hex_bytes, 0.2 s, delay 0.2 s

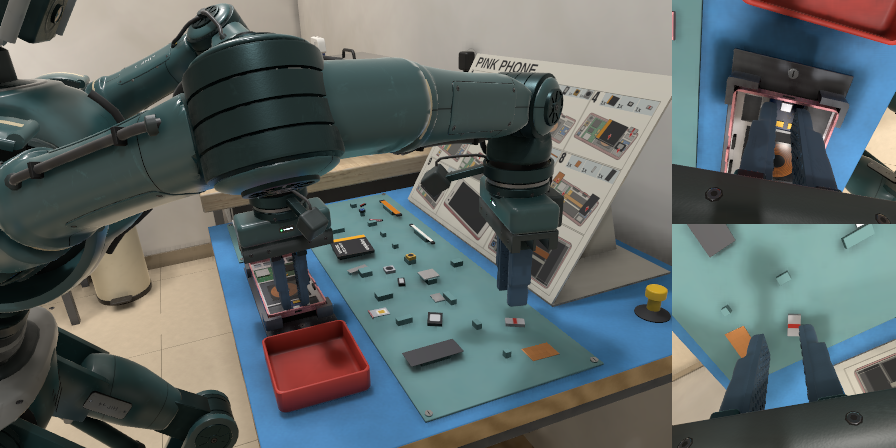R 176 319 508, 1 100 -1, -3 1 100, 25. L -84 347 569, 2 100 1, -95 2 -31, 13. Base. Camera 376, -3 40 92, 100 9 0

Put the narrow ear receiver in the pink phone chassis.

800800800800800800C6D7FF8007CF800800800E1A800800800
